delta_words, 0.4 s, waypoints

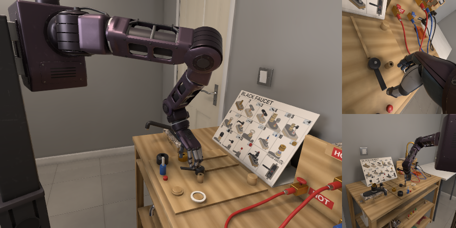R 76 387 653, -11 99 5, 75 12 -65, 58, tips 13 4 104, 17 75 105, 4 74 105, -10 75 102, -23 73 92. Base. Camera 474, 1 31 95, 100 -3 0

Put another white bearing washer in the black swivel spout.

R right 23 down 27 near 100 tipnear 2 ccw 11 tipright 6 open 1i500500500m500500500r500500500l499503499 B500500500
